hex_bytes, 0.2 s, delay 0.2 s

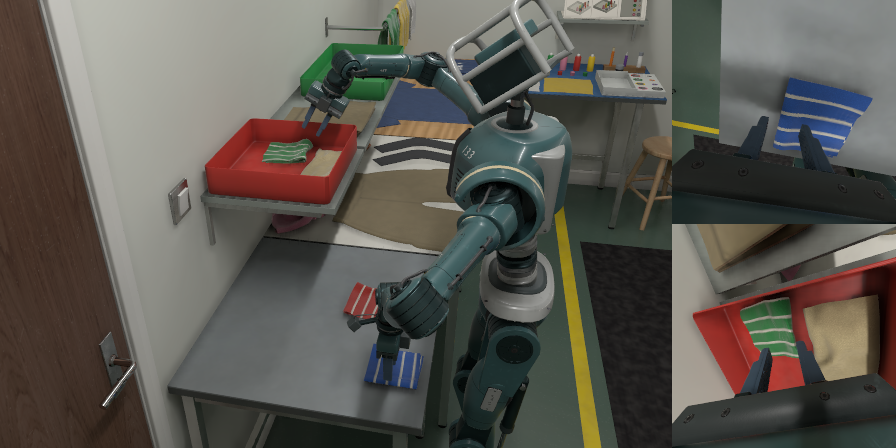R -83 652 1644, -46 88 10, 85 47 -21, 35. L 101 1035 1084, 0 100 -1, 23 1 97, 43. Base. Camera 1095, -1 51 86, 100 3 0

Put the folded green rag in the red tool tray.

800800800800800800AEC8008008008008008009B5800800800
